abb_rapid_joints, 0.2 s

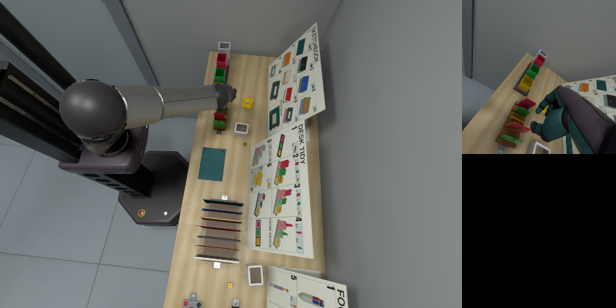R joints 32 39 55 112 7 27 -73, 449 191 133, 0 0 -100, 19 98 0, 8, tips 15 30 124, 16 63 125, 7 44 74, -10 40 66, -21 40 59. Torso joints 671. Base. Camera 481 -316 881, 1 36 -93, 100 1 1
MoveAbsJ [31.7,38.6,54.8,111.9,6.5,27.5,-72.9], vmax, fine, tool0;
g_MoveTo 7.8;
Set_thumb [15.2,30.5,124.3];
Set_index [15.5,63.1,125.0];
Set_middle [6.7,43.5,74.3];
Set_ring [-10.2,40.2,66.1];
Set_little [-21.1,39.5,59.5];
Set_torso [671.1];
Set_base [0.0,0.0,0.0];

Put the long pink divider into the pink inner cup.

MoveAbsJ [33.9,43.0,54.6,110.5,3.5,30.7,-78.8], vmax, fine, tool0;
g_MoveTo 8.0;
Set_thumb [15.2,29.9,124.4];
Set_index [15.4,63.4,125.0];
Set_middle [6.6,43.5,74.2];
Set_ring [-10.4,40.4,66.0];
Set_little [-20.8,39.5,59.5];
Set_base [0.0,0.1,0.0];
